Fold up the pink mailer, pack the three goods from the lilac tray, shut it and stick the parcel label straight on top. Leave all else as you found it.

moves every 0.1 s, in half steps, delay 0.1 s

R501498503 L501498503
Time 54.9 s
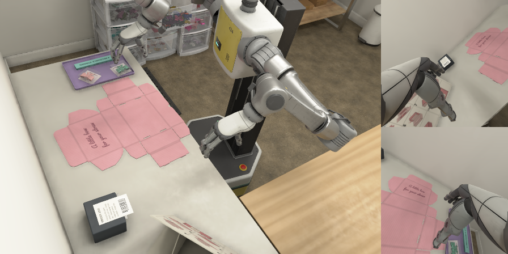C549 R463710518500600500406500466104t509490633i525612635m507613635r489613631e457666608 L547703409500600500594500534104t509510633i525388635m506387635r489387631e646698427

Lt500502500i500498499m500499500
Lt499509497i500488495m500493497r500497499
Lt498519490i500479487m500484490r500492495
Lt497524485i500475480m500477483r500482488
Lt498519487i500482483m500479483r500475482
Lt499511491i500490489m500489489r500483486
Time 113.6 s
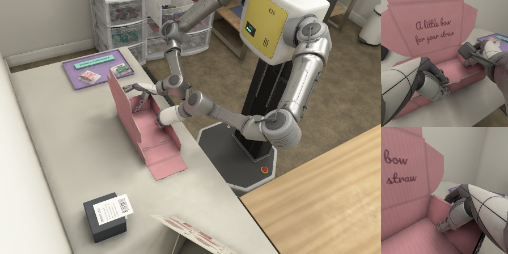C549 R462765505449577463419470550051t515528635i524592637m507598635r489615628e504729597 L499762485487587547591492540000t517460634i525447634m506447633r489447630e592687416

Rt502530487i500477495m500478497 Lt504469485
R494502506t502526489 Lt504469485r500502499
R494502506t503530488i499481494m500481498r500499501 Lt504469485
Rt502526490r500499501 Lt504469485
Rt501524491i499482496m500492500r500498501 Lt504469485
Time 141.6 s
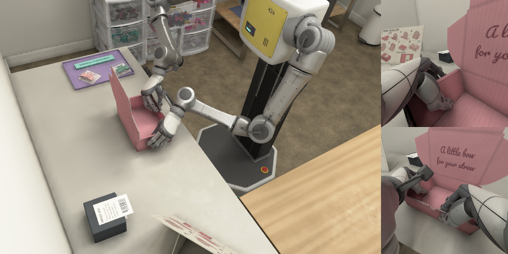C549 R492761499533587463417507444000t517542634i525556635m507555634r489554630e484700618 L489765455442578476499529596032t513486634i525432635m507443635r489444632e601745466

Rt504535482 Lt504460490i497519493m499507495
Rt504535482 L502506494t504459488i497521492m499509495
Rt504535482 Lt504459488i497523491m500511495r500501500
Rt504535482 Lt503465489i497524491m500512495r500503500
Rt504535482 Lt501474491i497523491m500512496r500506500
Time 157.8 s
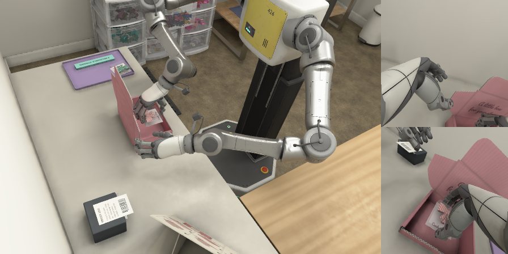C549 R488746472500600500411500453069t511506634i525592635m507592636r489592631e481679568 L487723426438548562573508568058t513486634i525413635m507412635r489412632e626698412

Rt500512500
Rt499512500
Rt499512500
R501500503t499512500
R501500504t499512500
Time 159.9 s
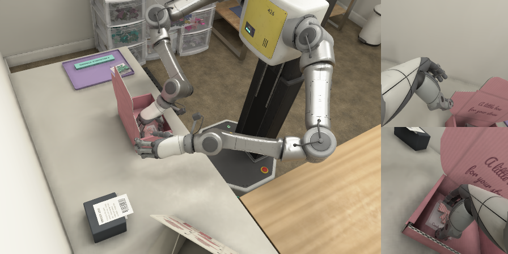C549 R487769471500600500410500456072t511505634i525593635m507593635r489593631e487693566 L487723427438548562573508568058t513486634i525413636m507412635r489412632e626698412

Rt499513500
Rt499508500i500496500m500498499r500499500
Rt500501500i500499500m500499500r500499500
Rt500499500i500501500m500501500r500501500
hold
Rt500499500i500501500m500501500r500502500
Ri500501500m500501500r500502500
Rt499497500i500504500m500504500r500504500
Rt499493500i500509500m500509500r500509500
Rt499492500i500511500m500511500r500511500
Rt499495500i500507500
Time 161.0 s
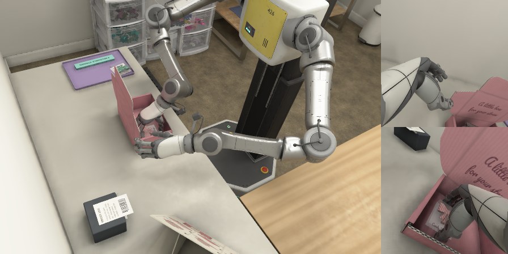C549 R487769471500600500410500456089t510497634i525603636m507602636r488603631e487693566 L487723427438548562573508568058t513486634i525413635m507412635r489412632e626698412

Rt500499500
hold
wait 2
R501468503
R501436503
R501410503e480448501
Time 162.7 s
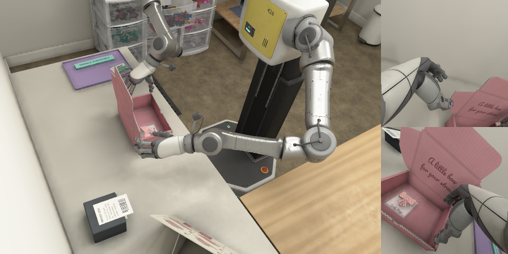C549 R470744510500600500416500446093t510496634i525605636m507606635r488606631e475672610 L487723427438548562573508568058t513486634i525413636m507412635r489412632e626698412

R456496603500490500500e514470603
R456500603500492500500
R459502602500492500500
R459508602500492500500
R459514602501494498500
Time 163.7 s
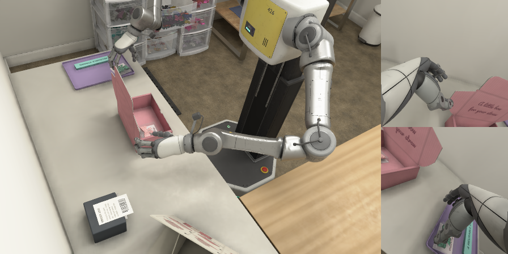C549 R449751561501600500424500435093t510496634i525605636m507606635r488606631e490659656 L487723427438548562573508568058t513486634i525413635m507412635r489412632e625698412

R478516562e516492525
R487508536e509498512
hold
R502500501
hold
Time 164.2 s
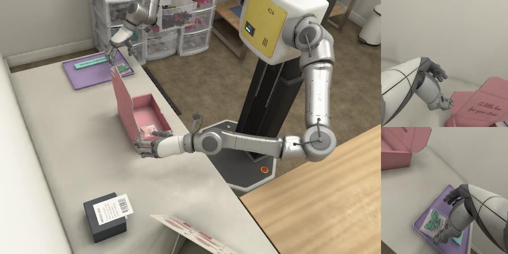C549 R444754572500600499425500434093t510496634i525605636m507606635r488606631e493658660 L487723427438548562573508568058t513486634i525413636m507412635r489412632e625698412

R502502501
R499518504500498500500
R495538507
R495548507
R499546504
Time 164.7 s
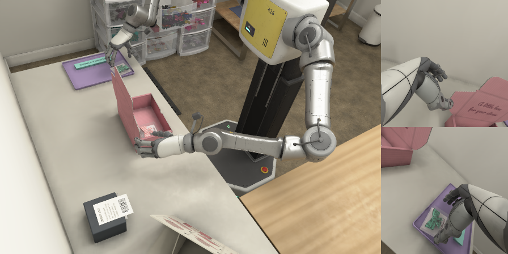C549 R443759573500600500425500433093t510496634i525605636m507606635r488606631e492663659 L487723427438548562573508568058t513486634i525413636m507412635r489412632e625698412

R502538501
R502528501
R502514501
R502504501
hold
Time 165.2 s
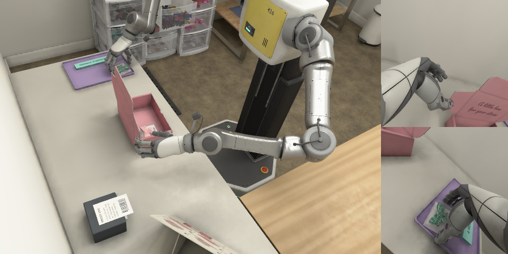C549 R443767573500600500426500433093t510496634i525605636m507606635r488606631e492668658 L487723427438548562573508568058t513486634i525413636m507412635r489412632e625698412

hold
hold
hold
R503498499
hold
R503496499
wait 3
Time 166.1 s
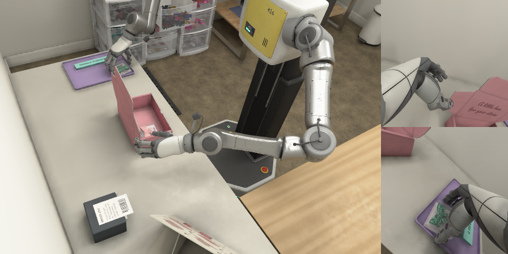C549 R443767573500600500425500433093t510496634i525605636m507606635r488606631e492668658 L487723427438548562573508568058t513486634i525413636m507412635r489412632e625698412

Rt500502500i500497500m499497500r500497500
Rt501506500i500493500m499493500r500493500
Rt501509500i500491500m500490500r500490500
Rt502510500i500490500m500490500r500489500
Rt502510500i500496500m500495500r500495500
Rt500502500i499500500m500501500r501500500
Rt500507500i499499500m500500499r500499500
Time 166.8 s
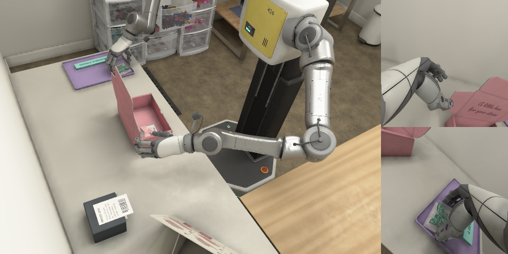C549 R443767573500600500425500433077t511504634i525597635m506597636r489596631e492668658 L487723427438548562573508568058t513486634i525413636m507412635r489412632e625698412

Rt500511500i500495500m500498499r500499500
Rt500511501i500494501m500496500
Rt500512500i500492500m500494500
Rt500512500r500498500
Rt500512500m500495500
Rt500513500m500496500
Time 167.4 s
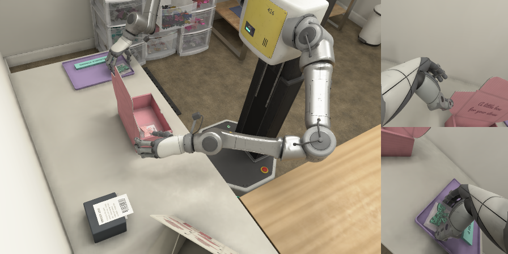C549 R443767573500600500425500433074t511505634i525595635m506596635r489596631e492668658 L487723427438548562573508568058t513486634i525413636m507412635r489412632e625698412

R504484501t500513500r500498500
R504458501t500513500
R505434491t500513500
R511420474t500513500
R522428451501502498500t500513500e484458479
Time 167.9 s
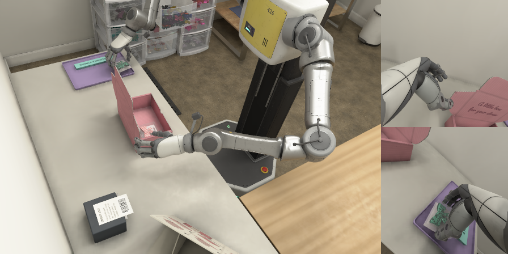C549 R443758571500600499425499433074t511505634i525595635m507596635r489596631e492660659 L487723427438548562573508568058t513486634i525413636m507412635r489412632e625698412

R533452427501504498500t500513500e471488462
R539470410502504501500t500513500e464512447
R541476404502504501500t500513500e461520437
R541478404500506500500t500513500e460520428
R543480405500506500500t500513500e463524425
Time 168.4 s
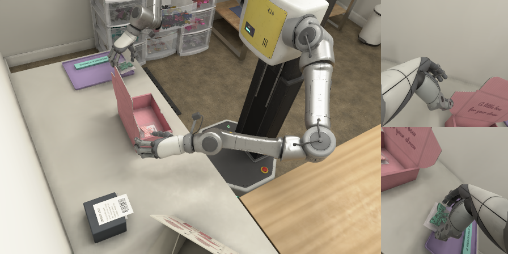C549 R453747548500600500422500437074t511505634i525595635m507596635r489596631e484661646 L487723427438548562573508568058t513486634i525413635m507412635r489412632e625698412

R543482405499506502500t500513500e464524417
R543488405500508500500t500513500e466524411
R543492405500510500500t500513500e470528406
R543494405500512500500t500513500e475528399
R543498405499512502500t500513500e481530395
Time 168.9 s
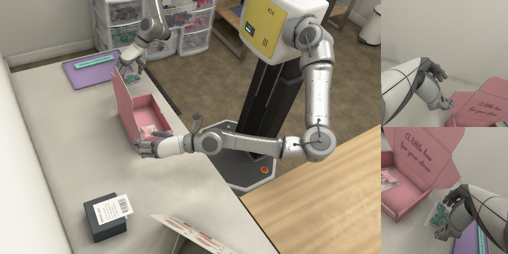C549 R463744524500600500418500443074t511505634i525595635m507596635r489596631e476668622 L487723427438548562573508568058t513486634i525413635m507412635r489412632e625698412

R543498405499512502500t499513500e488534393
R542498409500512500500t499513500e494528394
R542500413500512500500t499513500e500524394
R537498422499512502500t499513500e505520404
R530500434499510502500t499513500e508516418
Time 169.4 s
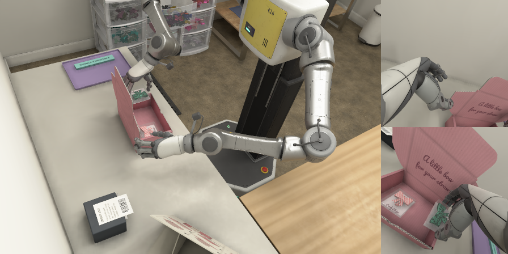C549 R475744498500600500411500454074t511505634i525595635m507596635r489596631e475674595 L487723427438548562573508568058t513486634i525413636m507412635r489412632e626698412

R521498454498506499500t499513500
R511498481t499513500
Rt499513500
Rt499513500
Rt499513500
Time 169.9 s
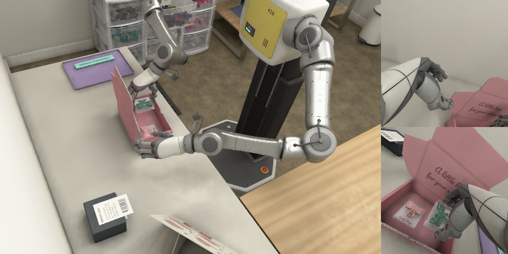C549 R478744491500600500410500456074t511505634i525595635m507596635r489596631e476676588 L487723427438548562573508568058t513486634i525413636m507412635r489412632e626698412

Rt499513500
Rt499513500
R499498504t499513500
Rt499513500
Rt499513500
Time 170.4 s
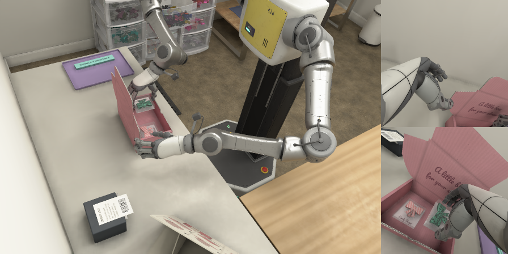C549 R477744492500600500410500456074t511505634i525595635m507596635r489596631e476676588 L487723427438548562573508568058t513486634i525413636m507412635r489412632e626698412

Rt499513500
Rt499513500
R501502503t499513500
R499524502t499513500
R497550501t499513500
R497564501t499513500
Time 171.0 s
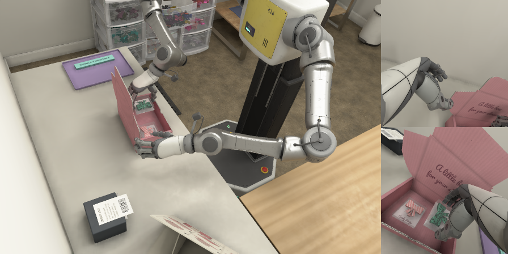C549 R477750491501600500410500456074t511505634i525595635m507596635r489596631e477679588 L487723427438548562573508568058t513486634i525413636m507412635r489412632e626698412

R499568502t499513500e512540491
R501562503t499513500e512536491
R501552504499500502500t499513500e511532493
R501540503t499513500
R501530503t499513500
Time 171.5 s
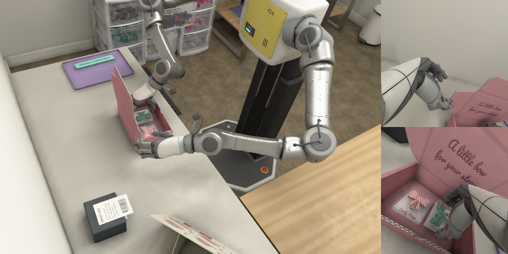C549 R477766491500600500410500456074t511505634i525595635m507596635r489596631e479689586 L487723427438548562573508568058t513486634i525413635m507412635r489412632e626698412

R499516502t499513500
Rt498513500
Rt498513500
Rt498513500
Rt499509500i500495500m500497500
Rt500503500i500498500m500499500r500499500
Rt500499500i500501500m500501500r500501500
hold
Ri500501500m500501500r500502500
Rt500500501i500501500m500501500
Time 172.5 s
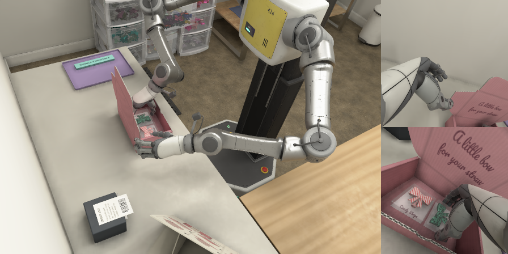C549 R477768491500600500410500456079t511502634i525597635m507598635r489598631e480690586 L487723427438548562573508568058t513486634i525413636m507412635r489412632e626698412

Rt500498500i500503500m500503500r500503500
R501498503t499494500i500508500m500507500r500508500
Rt499493499i500508500m500508500r500508500
Rt499496500
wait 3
R501470503i500498500m500498500r500498500
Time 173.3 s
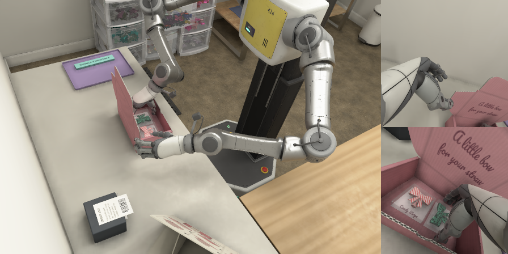C549 R477768491500600500410500456094t510496634i525606635m507606635r489606631e480690586 L487723427438548562573508568058t513486634i525413636m507412635r489412632e626698412

R501438503t501504500i500494500m500495500r500495500e487462502
R501412503t501507500i500491500m500492500r500492500e482444502
R501404509500502500500t502509500i500490500m500490500r500490500e483442507
R486424539500514500500t502510500i500490500m500489500r500489500e485454529
R470454572501526498500t502510500i500490500m500489500r500489500e488470551
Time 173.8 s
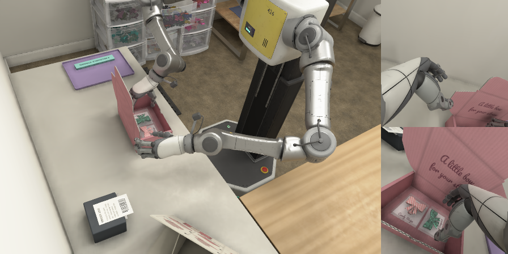C549 R476748494499600499408499460071t511506634i525593635m507594635r489594631e476678590 L487723426438548562573508568058t513486634i525413636m507412635r489412632e626698412

R456476592501532498500t502510500i500495500m500490500r500495500e493486561
R451490599500536500500t501508500i500495500m500495500r500495500e496492569
R451494599500536500500t500503500i500496500m500497500r500496500e499492568
R451494599502536501500t500503500e501492566
R447496598502538501500m500498500e503492561
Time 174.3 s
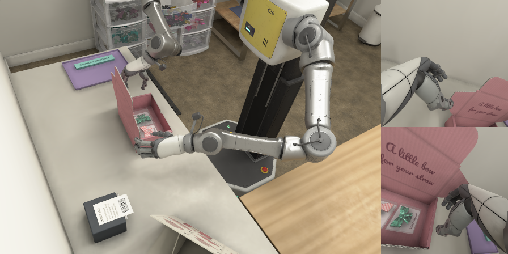C549 R463744519500600499400500491052t513516634i525584635m507584635r489585631e475675609 L487723427438548562573508568058t513486634i525413636m507412635r489412632e626698412

R445498593502538501500t500501500m500499500e506492555
R443504588501538498500t500501500e506494547
R438506582500538500500e507494541
R438510577502538501500e506498530
R435510572502538501500e505500521
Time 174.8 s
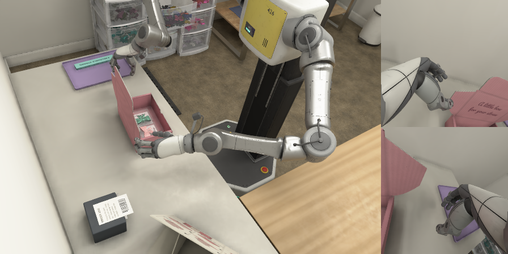C549 R449745540500600499402500522049t513518634i525584635m507583635r489584631e477673622 L487723427438548562573508568058t513486634i525413635m507412635r489412632e626698412

R434512570502538501500e505504517
R435514568500538500500e503502514
R435514568499538502500
R435512568501538503500
R435512568502536501500
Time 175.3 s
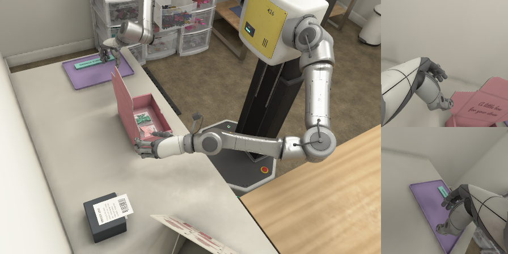C549 R431749558500600499416501555049t513518634i525584635m507583635r489584631e478673627 L487723427438548562573508568058t513486634i525413636m507412635r489412632e626698412

R435512568502536501500
R435514568501538503500e498510487
R438512565499536502500e497508484
R443510556499532502500e497508480
R455508548501526503500
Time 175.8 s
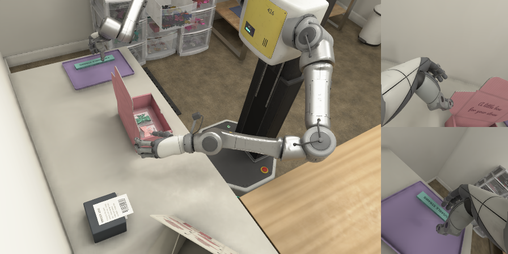C549 R413753576501600499440501580049t513518634i525584635m507583635r489584631e478675626 L487723427438548562573508568058t513486634i525413636m507412635r489412632e626698412

R475502527501514503500
hold
hold
hold
R502498501
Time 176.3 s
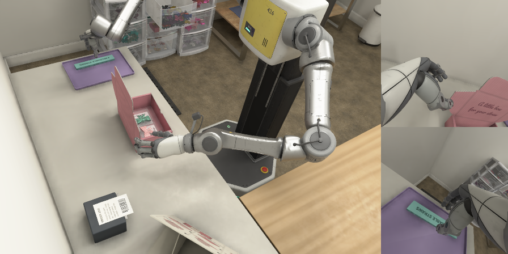C549 R408754581500600500447500585049t513518634i525584635m507583635r489584631e478676625 L487723427438548562573508568058t513486634i525413635m507412635r489412632e626698412

hold
hold
R503498499
hold
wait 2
R501522503
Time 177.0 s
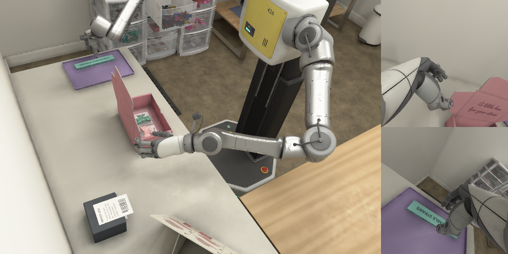C549 R408754580500600500447500585049t513518634i525584635m507583635r489584631e478676624 L487723427438548562573508568058t513486634i525413636m507412635r489412632e626698412

R500546506
R500556506
R501552504500500500500
R502542501
R504532501
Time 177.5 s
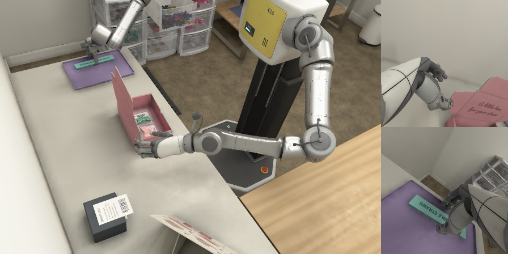C549 R408767581500600500447500585049t513518634i525584635m507583635r489584631e479684621 L487723427438548562573508568058t513486634i525413636m507412635r489412632e626698412

R502516501
R502504501
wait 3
Rt500502500i500498500m500498500r500498500
Rt501505500i500495500m500495500r500495500
Rt501508500i500492500m500492500r500492500
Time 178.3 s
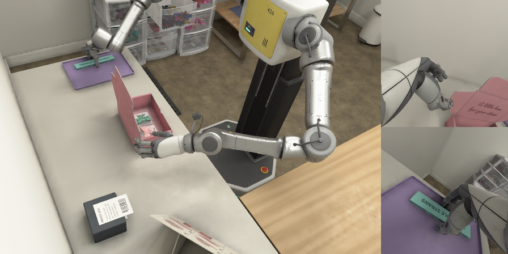C549 R408770581500600500447500585047t513519634i525583635m507582635r489583631e479685620 L487723427438548562573508568058t513486634i525413636m507412635r489412632e626698412

Rt502510500i500490500m500490500r500490500
Rt501506500i500495500m500495500r500495500
Rt500499500m500500499r500495500
Rt500504499i499498499m500499499r500495500
Rt501509498i499496499m500497499r500498500
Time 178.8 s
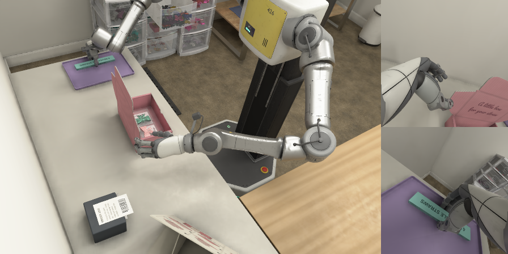C549 R408770581500600500447500585034t514524635i525575636m507575635r489573632e479685620 L487723427438548562573508568058t513486634i525413636m507412635r489412632e626698412

Rt501514497i499495499m500496499r500498499
Rt501513497
Rt501512497i500494498
Rt501511497m500496499r500499500
Rt501511498i500494499
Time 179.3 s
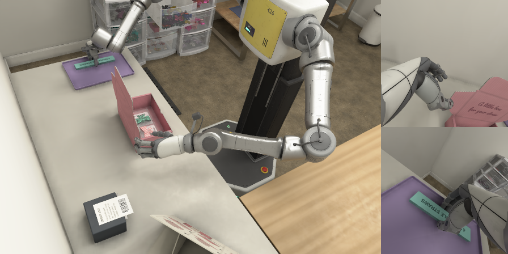C549 R408770581500600500447500585031t515526634i525574635m507574635r489573631e479685620 L487723427438548562573508568058t513486634i525413636m507412635r489412632e626698412

R502492501t501512498
R502468501t501512498r500498499e494480500
R505440498500498500500t501511498
R518422485500490500500t500511498
R538422467500482500500t500511497r500499500
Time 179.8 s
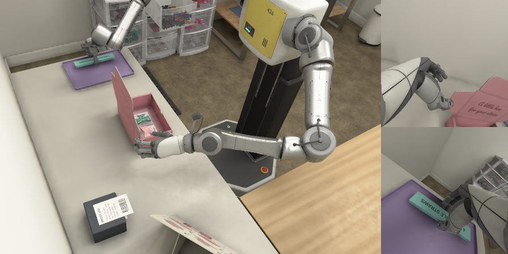C549 R408762581500600500446500584031t515526634i525574635m507574635r489573631e478679624 L487723427438548562573508568058t513486634i525413636m507412635r489412632e626698412

R554442450500472500500t500512497
R566468437501464498500t500512497e498482506
R570482430501462498500t500511498e497488497
R571484428498462499500t500511498r500498499e496492492
R573486429499460497500t500511498e497498490
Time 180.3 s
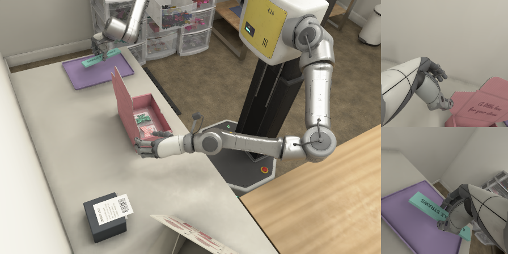C549 R424750565499600500424499565031t515526634i525574635m507574635r489574632e478673627 L487723427438548562573508568058t513486634i525413636m507412635r489412632e626698412

R574484431501460498500t500512498e495500483
R575484429500460500500t500512498r500499500e495500483
R572484430498462499500t500512498e495502479
R570484430499462497500t500512497e493500472
R571484428499460497500t500512497e493500468
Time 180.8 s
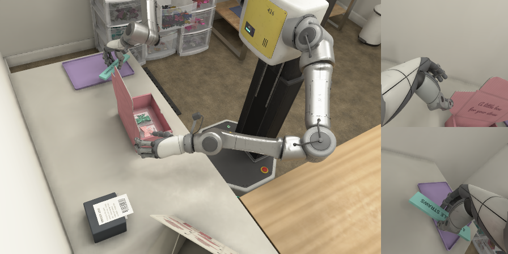C549 R443746546499600500406499534031t515526634i525574635m507574635r489574631e477673623 L487723427438548562573508568058t513486634i525413636m507412635r489412632e626698412

R569488421498460499500t500511497e492506457
R567490416500462500500t500511498e491506448
R562494410500466500500t500511498
R559498407498468499500t500511498
R556500403499468497500t500512498e498514425
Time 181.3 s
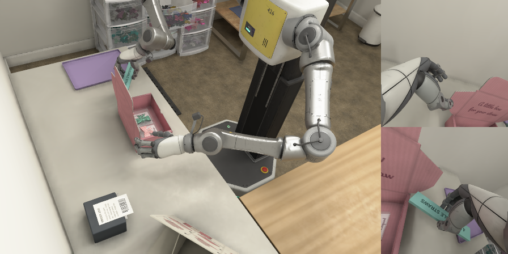C549 R460744524499600500400499500031t515526634i525574635m507574635r489574631e475675609 L487723427438548562573508568058t513486634i525413636m507412635r489412632e626698412

R552502404501470498500t500512497e500510419
R550502403498470499500t500511497e503508416
R553504402498470499500t500511497e507512422
R549502405497472501500t500511498e511512423
R545502412497474501500t500511498e513510428
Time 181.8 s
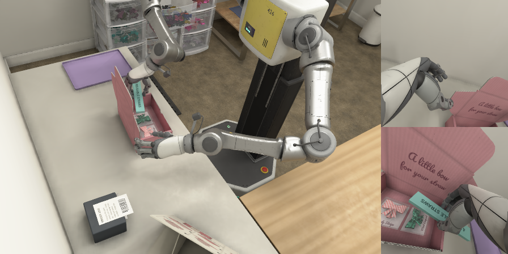C549 R474745497500600501404500472031t515526634i525574635m507574635r489574631e476677587 L487723427438548562573508568058t513486634i525413636m507412635r489412632e626698412

R540502425498476499500t500511498e512504436
R533500439498480499500t500511498
R518498468t500511498
R505496491t500511498
Rt500511498
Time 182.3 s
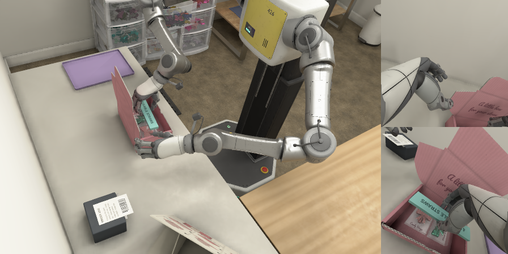C549 R482746481500600500410500457031t515526634i525574635m507574635r489574631e478678577 L487723426438548562573508568058t513486634i525413636m507412635r489412632e626698412

Rt500511498
Rt500511498
Rt500511498
Rt500511497
R501498504500498500500t500511497
Rt500511498
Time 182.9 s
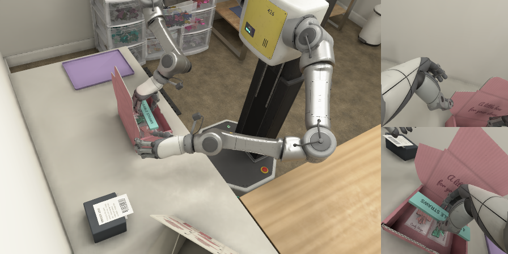C549 R482746481500600500410500457031t515526634i525574635m507574635r489574631e478678577 L487723426438548562573508568058t513486634i525413636m507412635r489412632e626698412

Rt500511498
Rt500511498
Rt500511498
R499514504t500511498
R497542503500496500500t500511498
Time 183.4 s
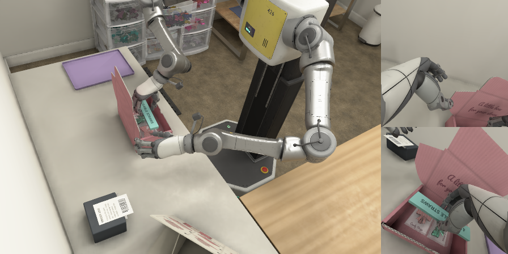C549 R482747481500600500410500456031t515526634i525574635m507574635r489574631e478679577 L487723427438548562573508568058t513486634i525413636m507412635r489412632e626698412

R497560503t500511498
R499564502t500511498e512536496
R499554502t500511498e511530493
R501542504t500511497e510526497
R503528503t500511497
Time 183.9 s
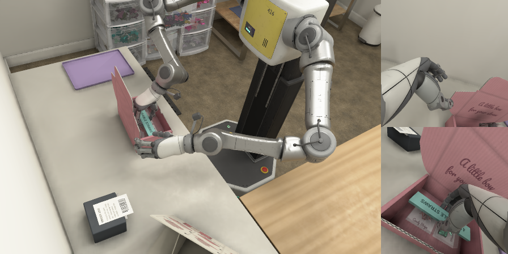C549 R481763481500600500411500454031t515526634i525574635m507574635r489574631e481687577 L487723426438548562573508568058t513486634i525413636m507412635r489412632e626698412

Rt500511498
Rt500511498
Rt500511498
Rt500511498
Rt500506499i500497499m500498499r500499500
Rt500500499i500499500m500499500r500499500
